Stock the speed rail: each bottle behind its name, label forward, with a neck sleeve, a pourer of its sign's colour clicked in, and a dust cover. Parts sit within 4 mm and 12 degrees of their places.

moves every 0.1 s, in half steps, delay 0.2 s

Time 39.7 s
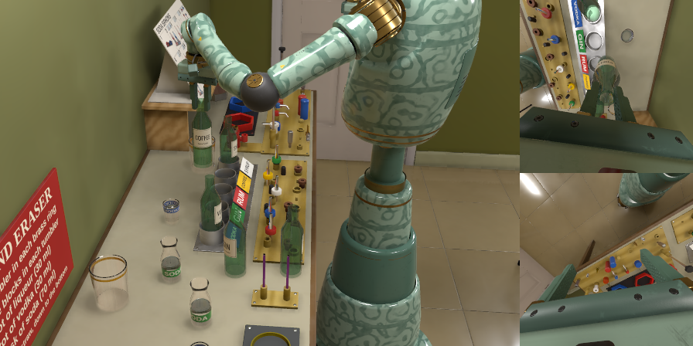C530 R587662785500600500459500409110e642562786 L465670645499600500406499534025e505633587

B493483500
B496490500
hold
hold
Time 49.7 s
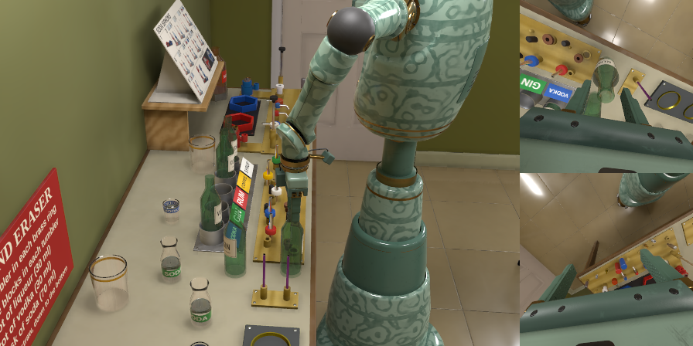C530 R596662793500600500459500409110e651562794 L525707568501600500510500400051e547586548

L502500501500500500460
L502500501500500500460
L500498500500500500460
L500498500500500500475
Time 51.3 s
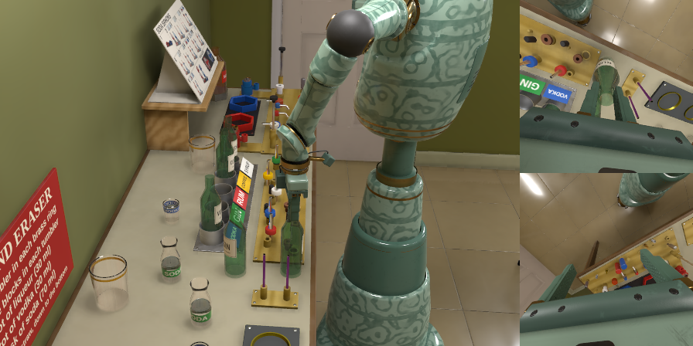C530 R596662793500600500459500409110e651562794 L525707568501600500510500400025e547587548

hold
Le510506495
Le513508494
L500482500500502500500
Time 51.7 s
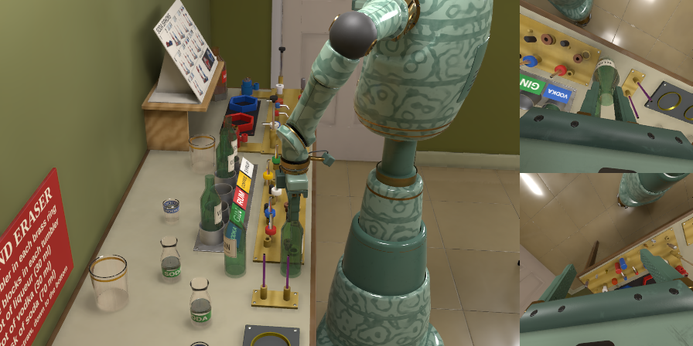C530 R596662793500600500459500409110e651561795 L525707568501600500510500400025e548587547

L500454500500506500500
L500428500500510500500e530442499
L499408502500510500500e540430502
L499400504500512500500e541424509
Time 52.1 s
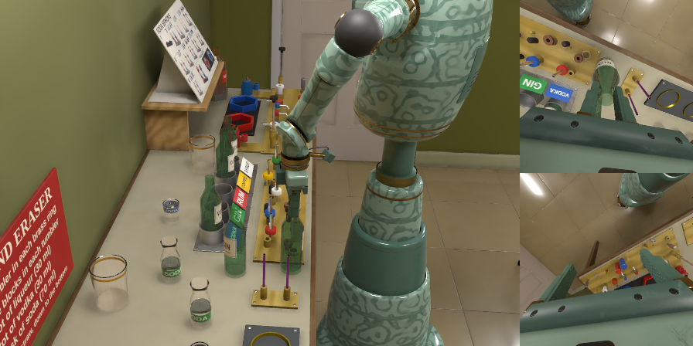C530 R596662793500600500459500409110e651562794 L525703568501600500507500400025e551584546

L494400511500514500500e542428514
L483410528500516500500
L468428552500518500500
L456450571502518501500
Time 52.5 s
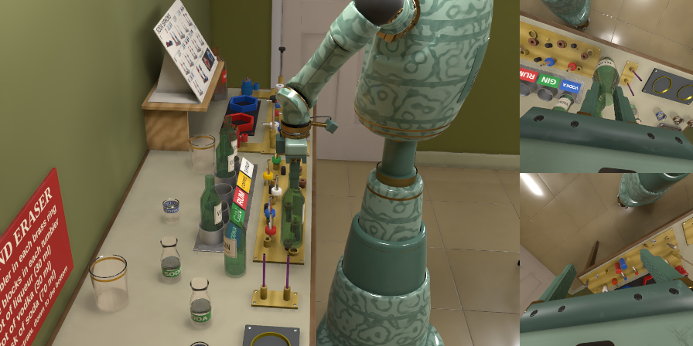C530 R596662793500600500459500409110e651562794 L524685568501600500500500400025e561568548

L447470583502516501500
L445486588502514501500
L447496589502512501500
L447500589502512501500
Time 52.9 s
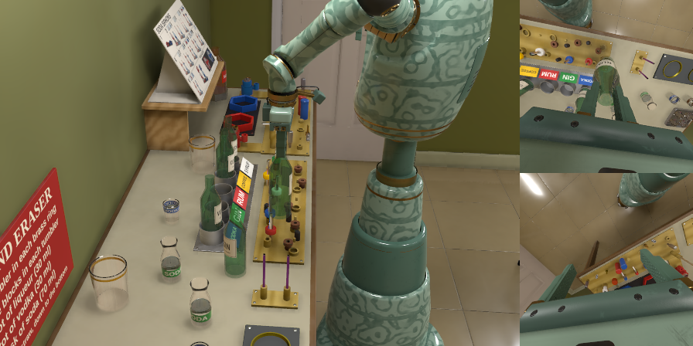C530 R596662793500600500459500409110e651562794 L515670583501600500485500401025e557567549

L446500587501514503500
L447498589501512503500
L448498587502512501500e448676536
L446500587502512501500e442648564
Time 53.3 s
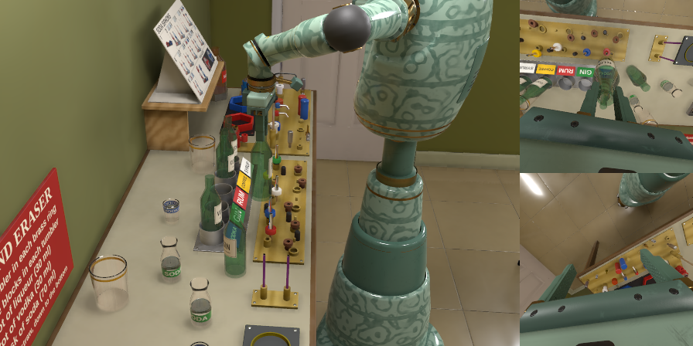C530 R596662793500600500459500409110e651562794 L504670602501600499475500403025e544588549

L444498592501514503500
L446500593499516502500
L447502589500514500500
L450510588502514501500
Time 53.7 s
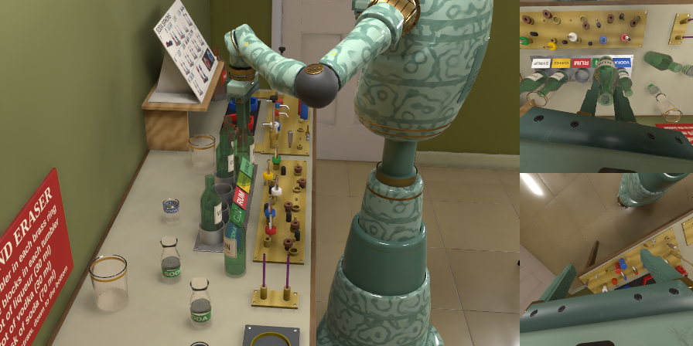C530 R596662793500600501459501409110e651561794 L492670621501600500467501406025e531621561

L451520584501516503500
L455540573499518502500
L466562558500518500500e493554574
L480572537502516501500
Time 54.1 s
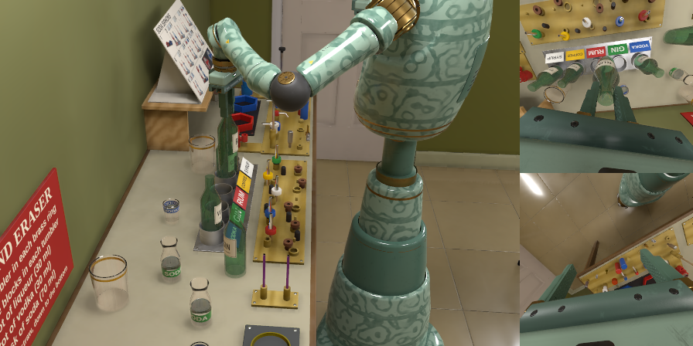C530 R596662793500600500459501409110e651561794 L480672641501600500456501410025e519631582

L492566514499512502500
L498546499499506502500
hold
L501504496
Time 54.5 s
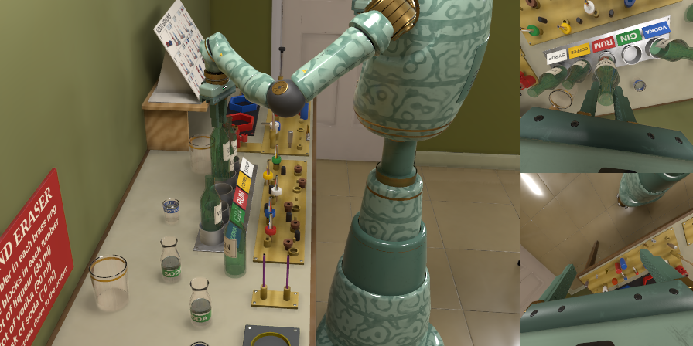C530 R596662793500600500459500409110e651561794 L475686650501600500446501416025e520641594

L501500498
hold
L501506498
L501520496500502500500
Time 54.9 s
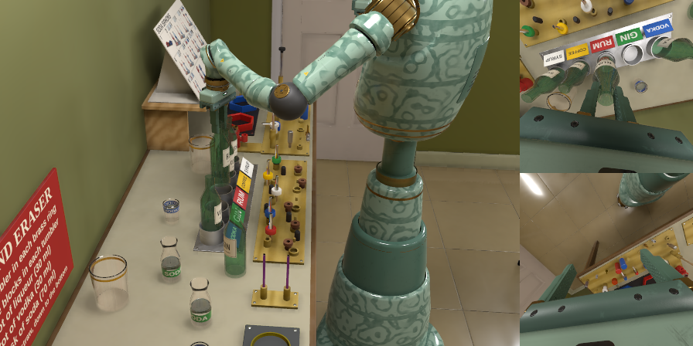C530 R596662793500600500459500409110e651561794 L475689650501600500446500416025e521642594

L503532497
L503540499
L501546498
L501550498
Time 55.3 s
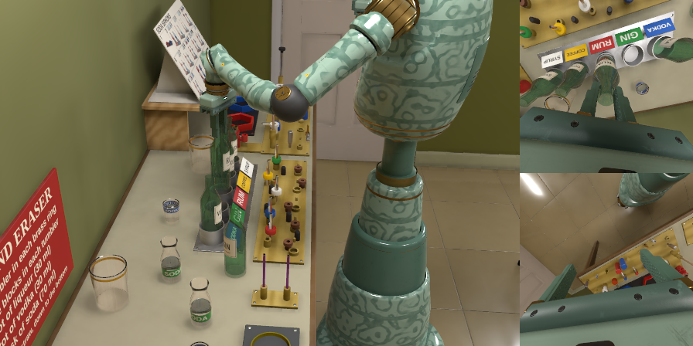C530 R596662793500600500459500409110e651561794 L475693649501600500445501417025e522644595

L502546501
L502536501
L501520498
L501508498
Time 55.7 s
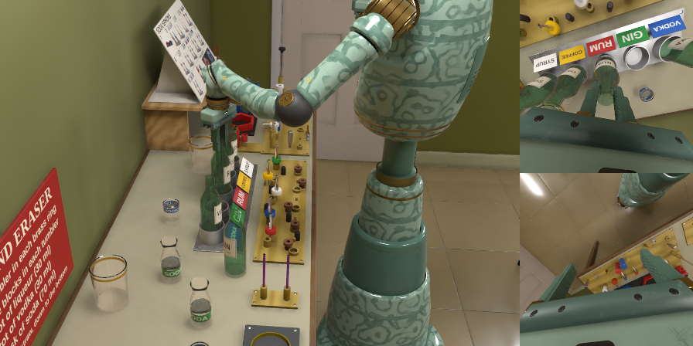C530 R596662793500600500459500409110e651561794 L475704649501600500445500417025e525648597

hold
L501504498
hold
L500500500
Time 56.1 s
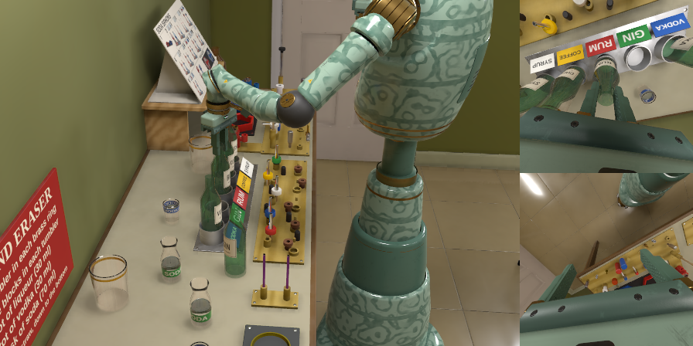C530 R596662793500600500459500409110e651561794 L475706649500600500445500417025e525649597

hold
hold
hold
L500498500
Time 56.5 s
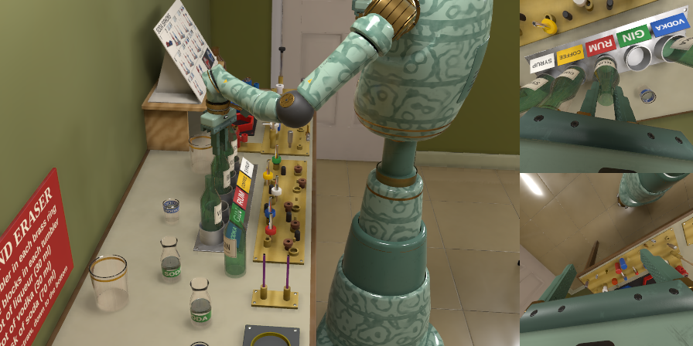C530 R596662793500600500459500409110e651561794 L475706650501600500445500417025e525649597

hold
hold
hold
L500500500500500500521
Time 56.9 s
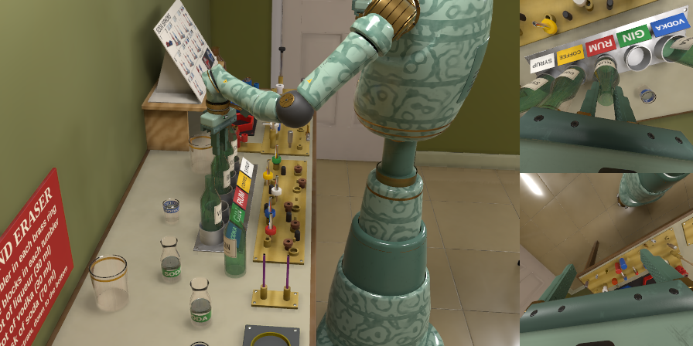C530 R596662793500600500459500409110e651561794 L475706650501600500445500417025e525649597

hold
hold
hold
hold
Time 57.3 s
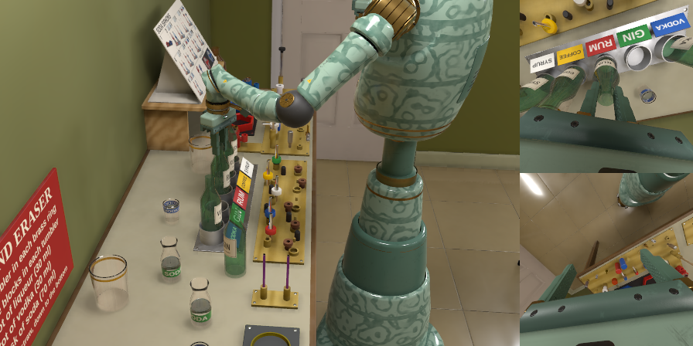C530 R596662793500600500459500409110e651561794 L475706650501600500445500416025e525649597

hold
hold
hold
L503472499500506500500
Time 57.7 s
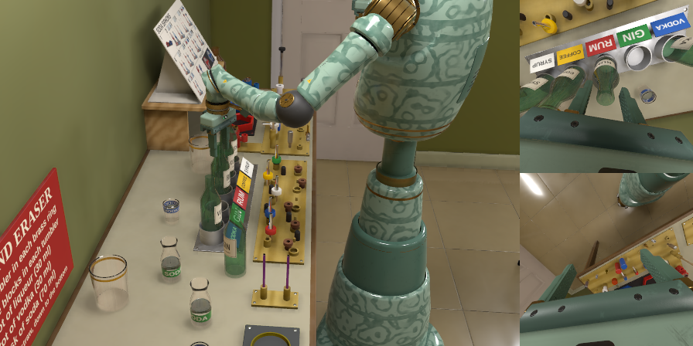C530 R596662793500600500459500409110e651561794 L475707650501600500445500417046e525649597

L503442499500512500500
L501416498500518500500
L501404496500520500500
L508402486500524500500
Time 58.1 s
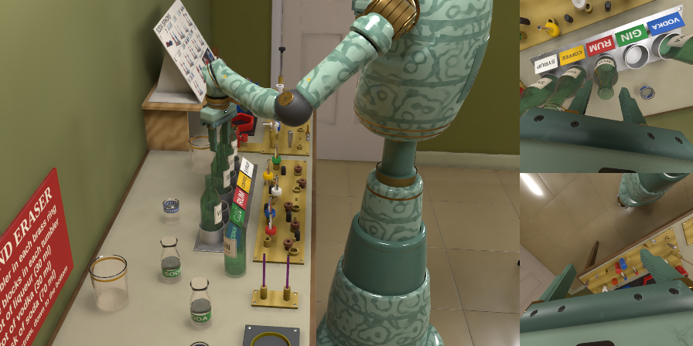C530 R596662793500600500459500409110e651561794 L475702649501600500442500418046e524647596

L518414470500526500500
L534436444501526498500
L547466421499524497503e531472418
L551488410499524497500e546478411
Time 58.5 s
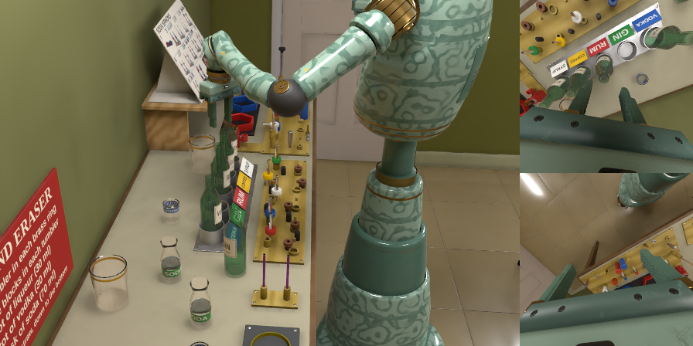C530 R596663793500600500459500409110e651561794 L477680646500600500428500430046e520637588

L550500408501524498500e555472410
L542508405501522498500e561462412
L535514400498522499500e564452415
L527520399498524499500
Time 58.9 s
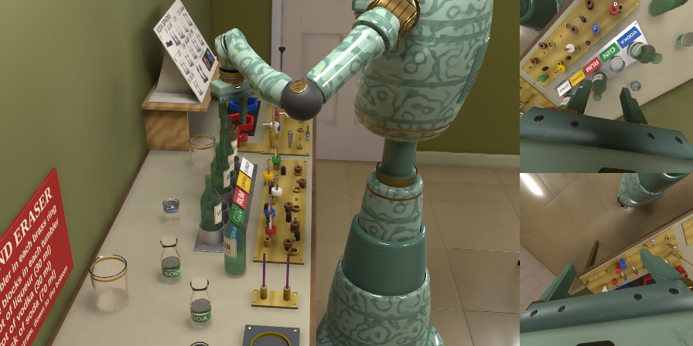C530 R596662793500600500459500409110e651561794 L487676628500600500417500445049e529631570

L518522400501524498500
L510526399501522498500e530380449
L502530404500524500500e494340481
L492534407500526500500
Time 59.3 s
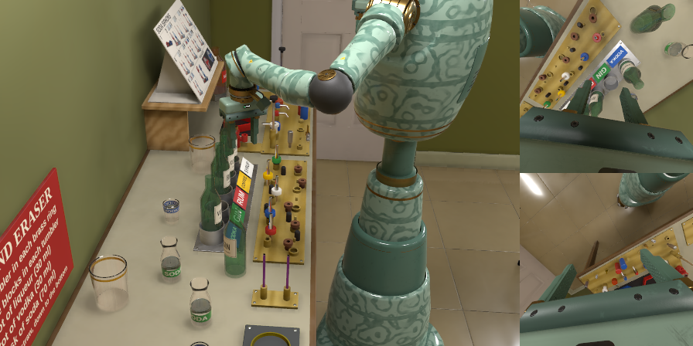C530 R596662793500600500459500409110e651561794 L494680606501600500408501460049e542617553

L485534404499524502500
L482536406499522502500
L481538409500520500503
L481534425500518500500
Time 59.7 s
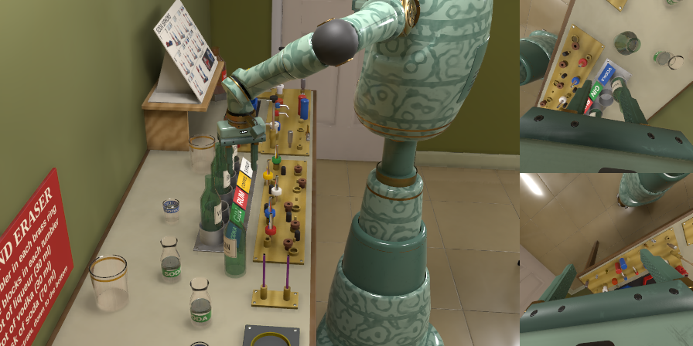C530 R596663793500600500459500409110e651561794 L492688585501600500403501477049e540591551

L486526448500514500500
L493514474
hold
hold
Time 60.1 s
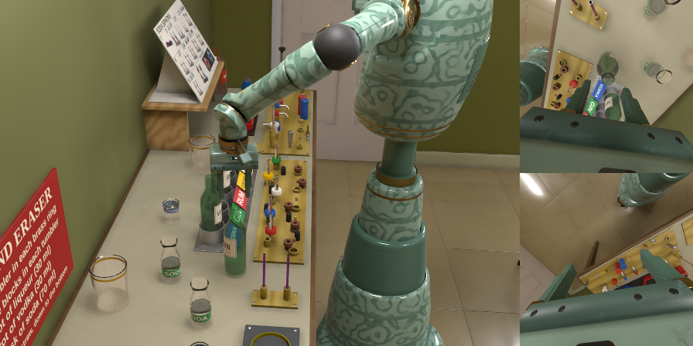C530 R596662793500600500459500409110e651561794 L489695570501600500401501489052e541595550

hold
L503518499
L503534499
L503540499
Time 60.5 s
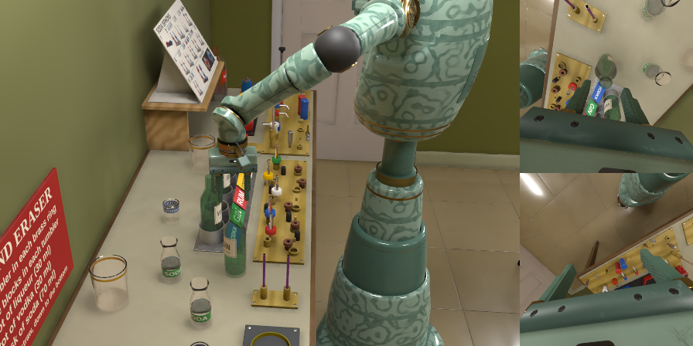C530 R596662793500600500459500409110e651561794 L488696568501600500400501491052e541595550

L502536501
L502534501
L500528500
L500516500
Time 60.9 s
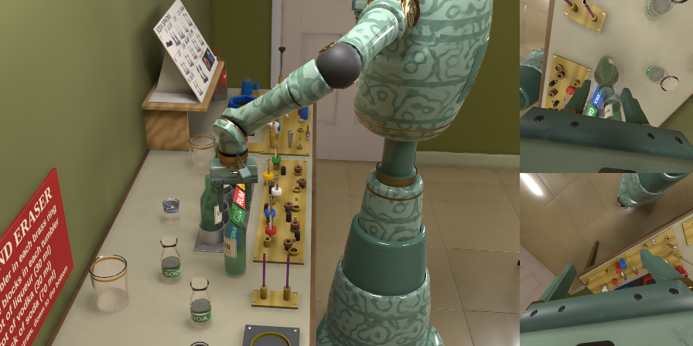C530 R596662793500600500459500409110e651561794 L488703568501600500400501491052e543605549

hold
hold
L500498500499500502460
L500500500499500502460
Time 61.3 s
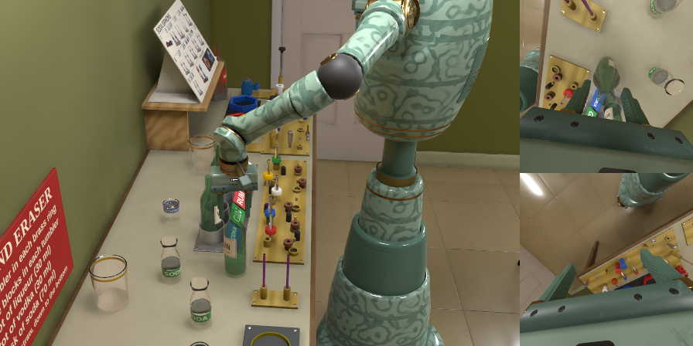C530 R596662793500600500459500409110e651561794 L488708568501600500400501491052e544610550

L500500500500500500460
L502500501501500498490
L502500501500500500490
L500500500500500500490
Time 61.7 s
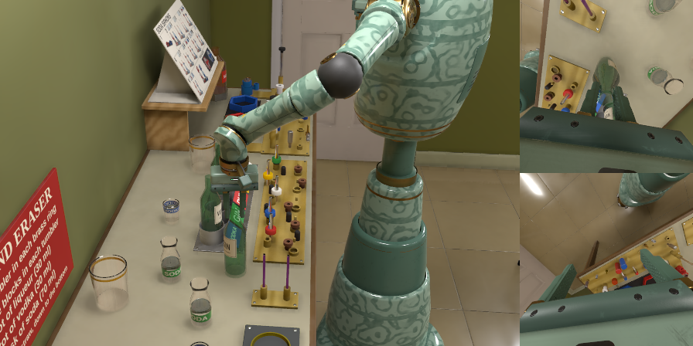C530 R596662793500600500459500409110e651561794 L488707568500600500400500491025e544609550

L500500500
hold
hold
hold
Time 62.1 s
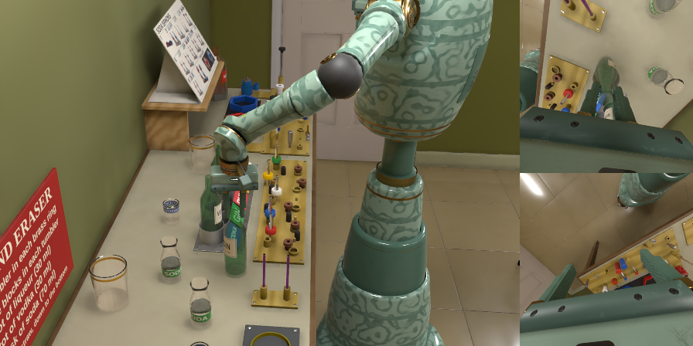C530 R596662793500600500459500409110e651561794 L488707568500600500400500491025e544609550

hold
L500480500500488500500
L500458500500478500500
L499440502500472500500
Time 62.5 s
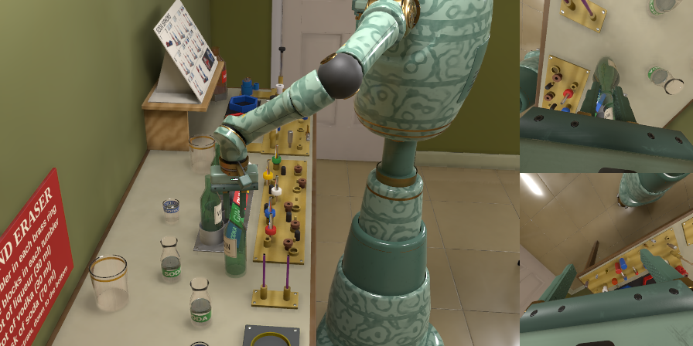C530 R596662793500600500459500409110e651561794 L489707568500600500400500491025e544609550

L500430500500466500500
L502426501500462500500
L501428503500464500500
L500430504500464500500
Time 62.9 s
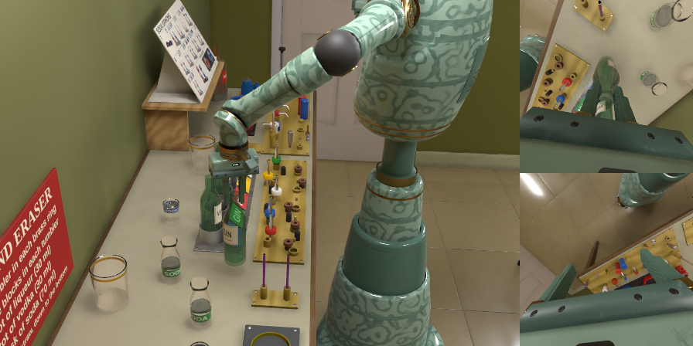C530 R596662793500600500459500409110e651561794 L488698568500600500404500473025e541594550

L502436507500464500500
L503444516500462500500
L505456526500464500500
L508464535500464500500
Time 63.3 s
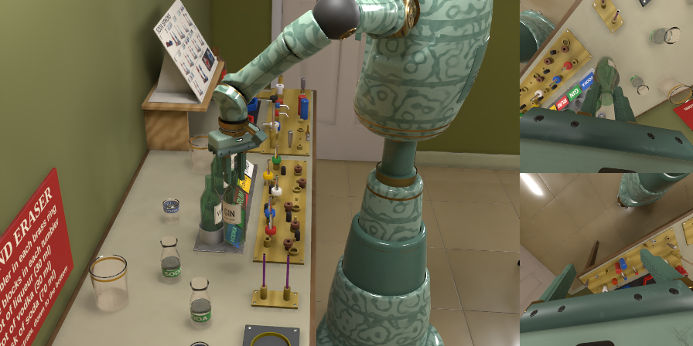C530 R596662793500600500459500409110e651561794 L489681569500600500417500445025e540577554

L510470540501464498500
L512478547501464498500e484462530
L513484552500464500500
L514486559500462500500
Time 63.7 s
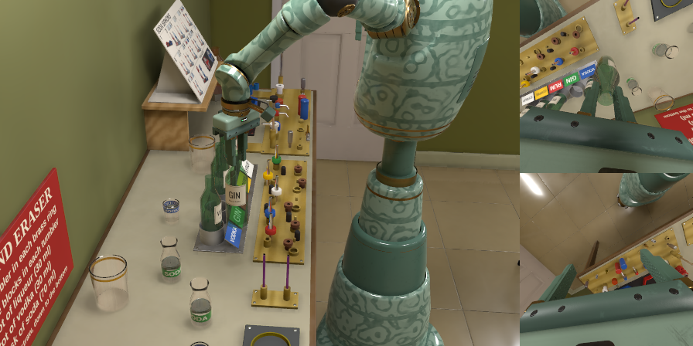C530 R596662793500600500459500409110e651561794 L490674574500600499433500426025e539568558

L515490561500464500500
L517494564500464500500
L516498566502464501500
L513498567502464501500
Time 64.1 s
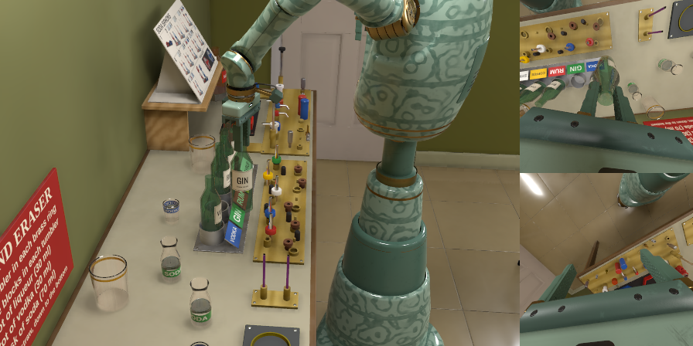C530 R596662793500600500459501409110e651561794 L493670588500600499460499409025e534560567

L510498566500464500500
L504498563500462500500e474494541
L497500559502462501500e480508520
L488500553502464501500e481516512
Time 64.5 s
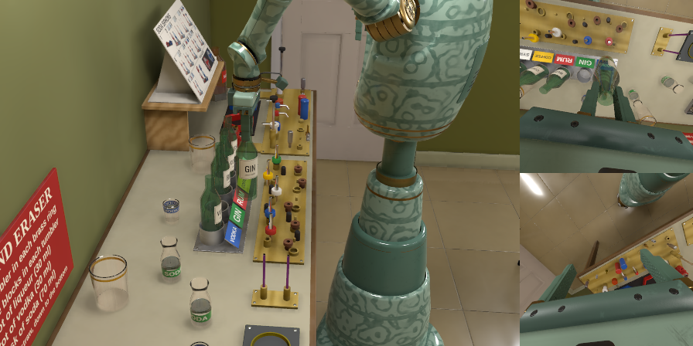C530 R596662793500600501459501409110e651561794 L496670601500600499483499401025e527554579

L478498547500464500500e479520509
L467498543502462501500e480522507
L457498539502462501500e478528507
L449500532500464500500e477534504
